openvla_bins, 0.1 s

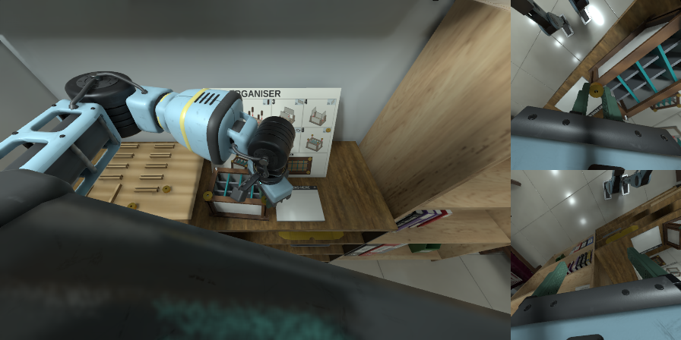R 366 64 181, 0 60 80, -97 -21 15, 110. L 30 78 471, 1 59 80, -51 -69 51, 23. Base. Head 15 53. Camera 543, 0 -60 -80

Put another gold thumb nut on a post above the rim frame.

128 128 128 128 128 128 255 128 128 128 128 141 146 0 128 128 128 128 128
